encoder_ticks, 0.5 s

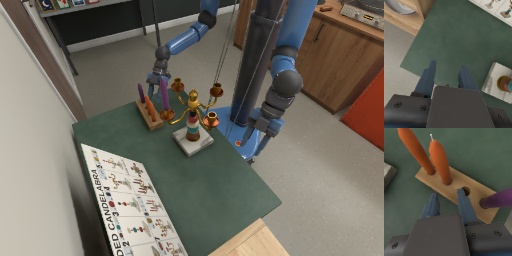R joints -1 -1 84 24 -47 -37, 557 -145 823, 60 30 -75, 45 -89 0, 35. L joints 26 9 104 11 -85 -19, 549 401 969, 50 4 -87, 9 -100 1, 43. Torso joints 761. Base. Camera 950 536 1519, -44 -46 -77, -72 69 0
2042,2041,3006,2317,1510,1628,35,2346,2149,3234,2169,1079,1829,43,761,0,0,2048

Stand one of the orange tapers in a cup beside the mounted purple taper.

2014,2113,2898,2316,1554,1643,35,2346,2149,3235,2168,1079,1828,43,761,0,0,2048
